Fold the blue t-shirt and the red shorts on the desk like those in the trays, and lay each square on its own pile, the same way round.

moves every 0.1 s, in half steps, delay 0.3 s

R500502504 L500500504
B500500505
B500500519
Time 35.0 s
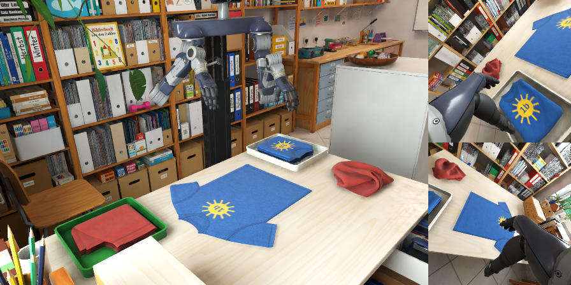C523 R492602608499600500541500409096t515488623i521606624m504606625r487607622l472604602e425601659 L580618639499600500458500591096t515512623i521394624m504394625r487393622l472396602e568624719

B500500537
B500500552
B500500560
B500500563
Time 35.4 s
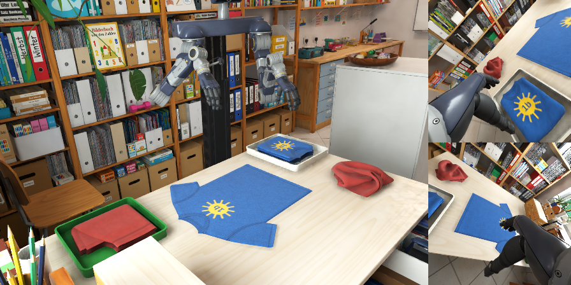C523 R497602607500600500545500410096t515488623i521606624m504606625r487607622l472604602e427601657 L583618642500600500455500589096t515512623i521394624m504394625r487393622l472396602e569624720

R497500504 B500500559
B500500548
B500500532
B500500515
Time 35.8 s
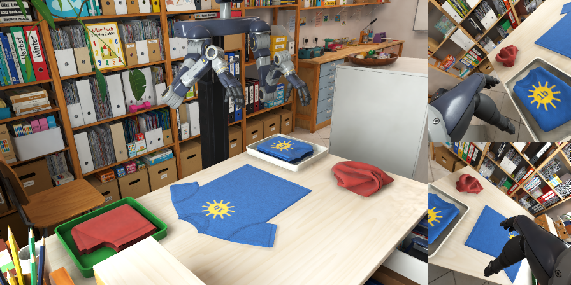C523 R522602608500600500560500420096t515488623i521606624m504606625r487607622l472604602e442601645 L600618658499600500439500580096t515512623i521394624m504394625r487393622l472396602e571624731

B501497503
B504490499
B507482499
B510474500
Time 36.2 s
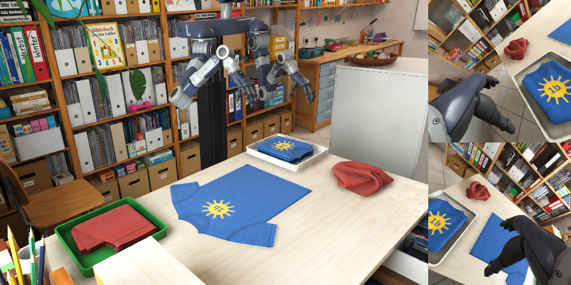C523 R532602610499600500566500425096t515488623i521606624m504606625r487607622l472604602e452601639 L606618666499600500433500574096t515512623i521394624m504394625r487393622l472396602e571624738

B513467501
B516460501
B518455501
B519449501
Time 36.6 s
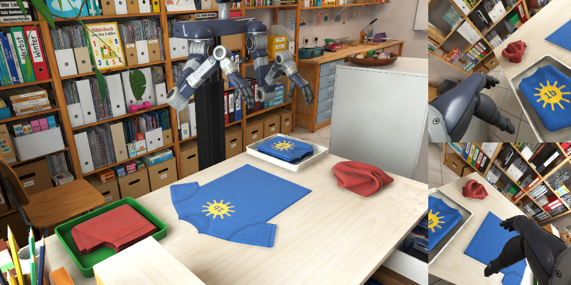C523 R528602602499600499566500425096t515488623i521606624m504606625r487607622l472604602e448601632 L602618658499600499433500574096t515512623i521394624m504394625r487393622l472396602e568624731

B521445501
B523441501
L496502500 B524438501
B525436501
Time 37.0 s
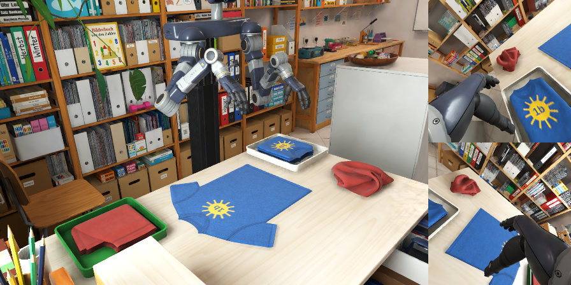C523 R518602582499600499566500425096t515488623i521606624m504606625r487607622l472604602e439601613 L592618638499600500433500574096t515512623i521394624m504394625r487393622l472396602e559624713

B525435501
B525434501
B525435501
B525437501
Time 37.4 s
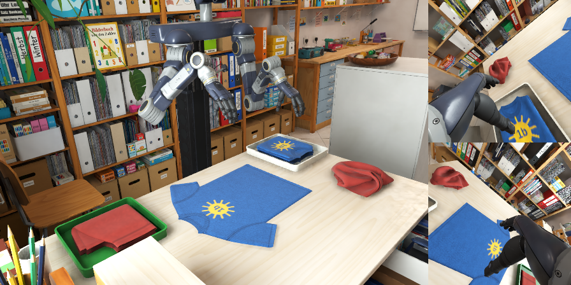C523 R505602555500600500567500425096t515488623i521606624m504606625r487607622l472604602e427601587 L579618612499600500433500574096t515512623i521394624m504394625r487393622l472396602e545624688

B524440501
B522443501
B520447500
B518452500
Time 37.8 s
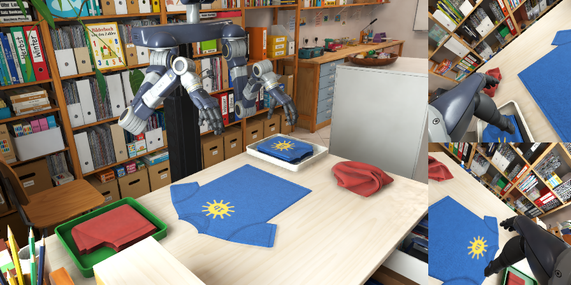C523 R493602531500600500567500426096t515488623i521606624m504606625r487607622l472604602e413601560 L567618588499600500433500574096t515512623i521394624m504394625r487393622l472396602e532624661

B516458501
B514464501
B511471501
B509479500
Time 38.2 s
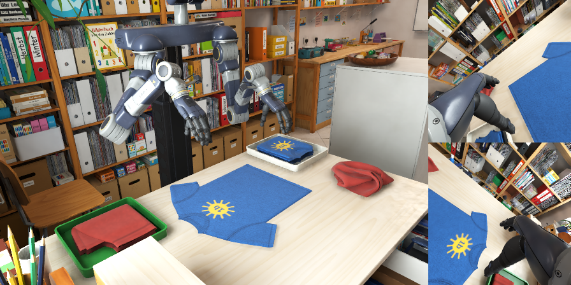C523 R481602507500600500567500426096t515488623i521606624m504606625r487607622l472604602e402601538 L554618563500600500432500574096t515512623i521394624m504394625r487393622l472396602e520624638

B506486500
hold
hold
hold
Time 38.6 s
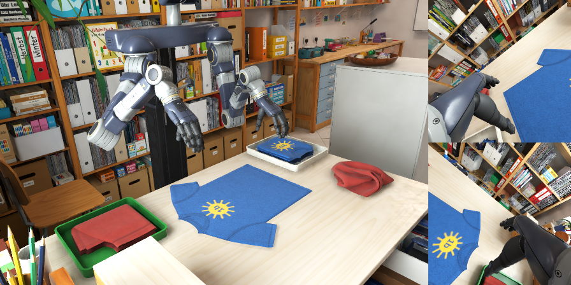C523 R476603495500600500567500426096t515488623i521606624m504606625r487607622l472604602e396601525 L549618552500600500432500574096t515512623i521394624m504394625r487393622l472396602e514624626

hold
hold
hold
hold
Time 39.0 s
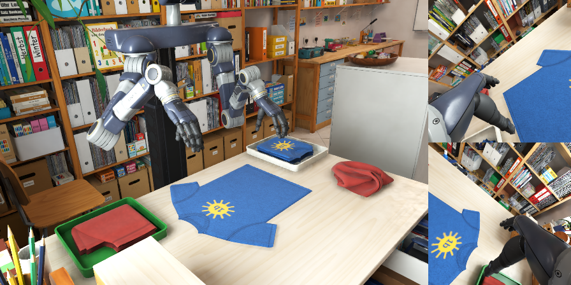C523 R476602496500600499567500426096t515488623i521606624m504606625r487607622l472604602e395601523 L549618553499600500432500574096t515512623i521394624m504394625r487393622l472396602e513624624

hold
hold
R507504501t500506501i500494501m500493500r500493500l500495503 L505502504t500494501i500506501m500507500r500507500l500505503
R516508496t500512501i500488501m500488500r500488500l500491505 L509504500t500489501i500512501m500512500r500512500l500509505
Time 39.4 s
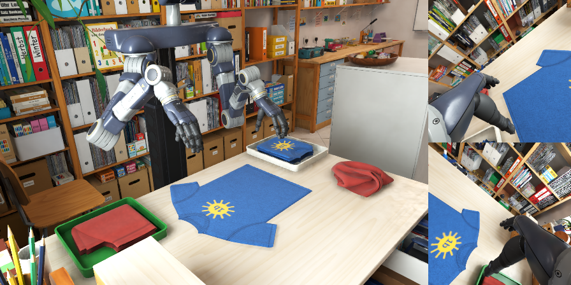C523 R475602495500600500567500426096t515488623i521606624m504606625r487607622l472604602e395601523 L549618552499600500432500574096t515512623i521394624m504394625r487393622l472396602e514624624

R525514491500502500500t500512501i500486501m500488500r500488500l501491504 L513508495t500488501i500514501m500512500r500512500l501509504
R532516487t500512500i500489500m500488500r500488500l501490504 L518510495t500488500i500511500m500512500r500512500l501510504
R541522483500504500500t500512500i500489500m500488500r500488500l500492503 L522512495t500488500i500511500m500512500r500512500l500508503
R546526480t500512500i500489500m500488500r500488500l500487502 L526514493t500488500i500511500m500512500r500512500l500513502
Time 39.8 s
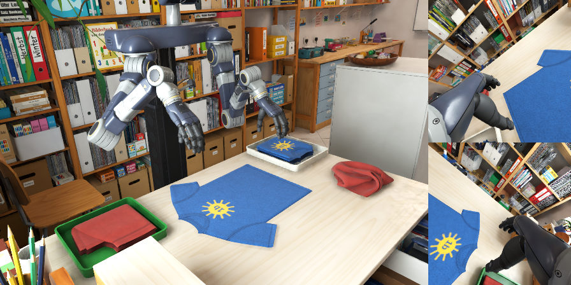C523 R478603494500600500567500426084t515497624i521596626m504597625r488597622l472598606e396601523 L550619552499600500432500574085t515503624i521404626m504403625r488403622l472402606e514624624

R550530480500502500500t500512500i500489500m500488500r500488500l500487501 L528518492t500488500i500511500m500512500r500512500l500513501
R552532479499504498500t500504500i500499500m500499500r500495500l500495499 L528522492500502500500t500496500i500501500m500501500r500505500l500506499
R549534478t501514498i500494499m500497499r500496500l500497499e549488476 L528522492t501486498i500506499m500503499r500504500l500503499
R548536479497502499500t500503500i500497500m500497500e549486476 L527524490t500497500i500503500m500503500r500502500
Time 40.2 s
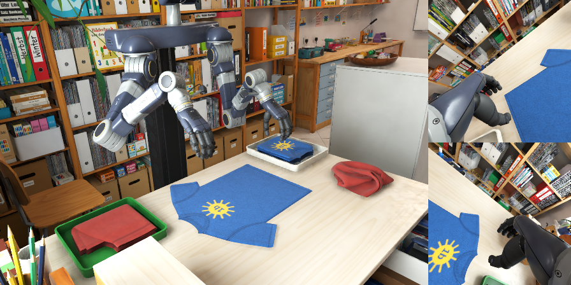C523 R487608489499600500565500424055t515512624i521581626m504582625r488582622l473583610e402601520 L556621549499600500432500574055t515489624i521419626m504418625r488418622l473417610e515624624

R548536479498504501500t500504500i500496500m500497500e552488479 L525526491t500498500i500503500m500502500l500501500
R547538482t501514497i500490498m500493499e554490482 L524528494t500488498i500508499m500506499
R542538482499502498500t500498500i500501500m500499500e551492486 L524530494t500502500i500501500m500501500
R541540483499502498500i500503501e550492487 L522530495i500498500
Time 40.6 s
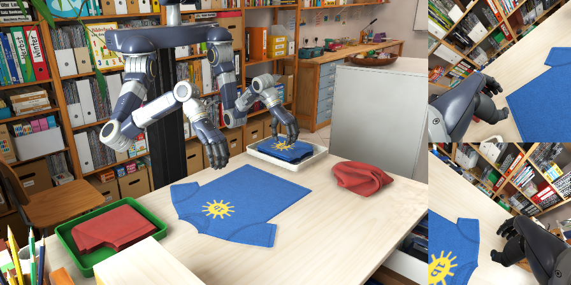C523 R499616484499600499564500423040t515521624i521575625m504577625r488576622l473578609e409601517 L562626547499600500433499574040t516479624i521425625m504423625r488423622l473422609e516624624

R539542484499502498500i500505501 L522530495499502498500
R537542485499502498500 L520532494
R535544486500502500500 L520534494
R535544486500502500500 L519536497
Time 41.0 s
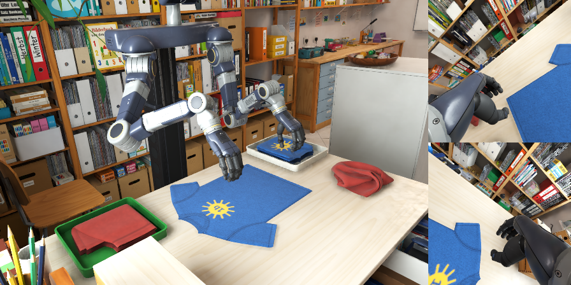C523 R509624479499600500562500422039t515521624i521575626m504575625r488576622l473578609e416601516 L567632545499600500433499574040t515480624i521426625m504425625r488424622l472422609e516624624

R534544487 L519538497
R530546488499502498500 L516538496
R527548488 L514536497
R526548489 L515538499
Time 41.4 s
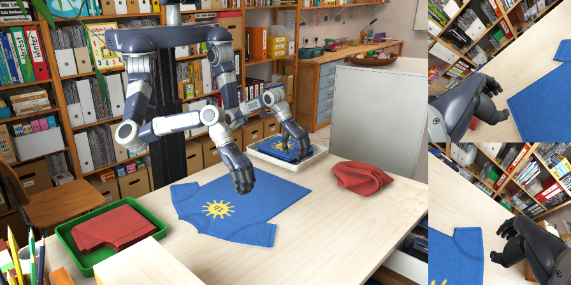C523 R517634475499600500561500421041t515519624i521575625m504575625r488576622l473578609e422601516 L572640543500600500434500575042t515482624i521425625m504424625r488424622l472422609e516624625

R524548489e554482491 L515540499
R523548492500502500500 L513540500
R520548491 L512540501
R520550494 L512540501
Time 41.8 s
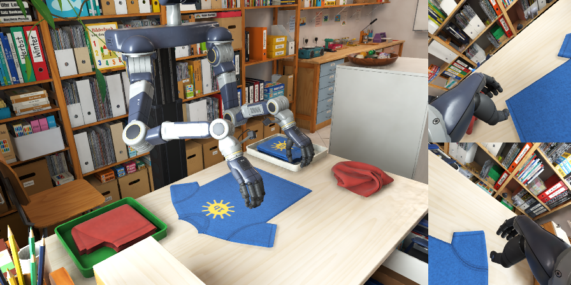C523 R524644471500600500560500420041t515519624i521575625m504575625r488576622l473578609e428602517 L576648542499600500434500575042t515482624i521425625m504424625r488424622l472422609e516624626

R516550496 L510540502
R514550497 L509542500
R512550496 L507544501
R510548497 L505542502
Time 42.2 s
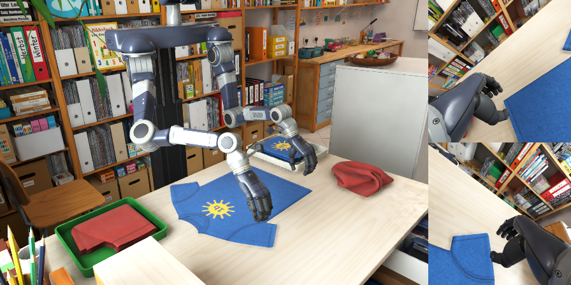C523 R529654469500600500559501420041t515519624i521575625m504575625r488576622l473578609e434601517 L579656541500600500434500575042t515482624i521425625m504424625r488424622l472422609e516624626

R505542502 L505540504
R503536505 L502534504
R501526506 L500526504
R499516507500498500500 L499520503
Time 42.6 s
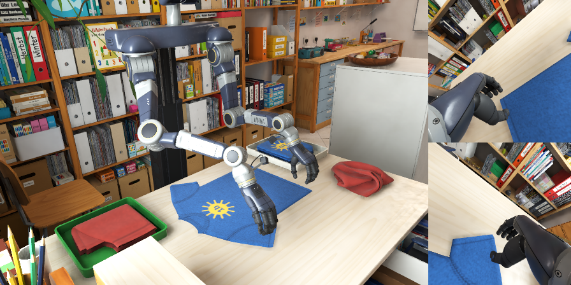C523 R533666466500600500559500420041t515519624i521575625m504575625r488576622l473578609e440602519 L581666540500600500434500575042t515482624i521425625m504424625r488424622l472422609e516624627

R500504509
hold
hold
hold
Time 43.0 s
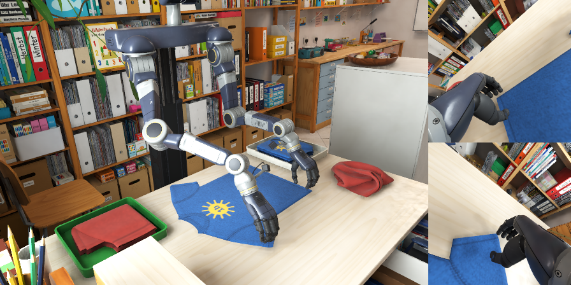C523 R534672466499600500559501419041t515519624i521575625m504575625r488576622l473578609e444602521 L582671541500600500434500575042t515482624i521425625m504424625r488424622l472422609e516624627

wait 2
R501492515 L497502504
R502490517 L496502505
hold
R500492513
hold
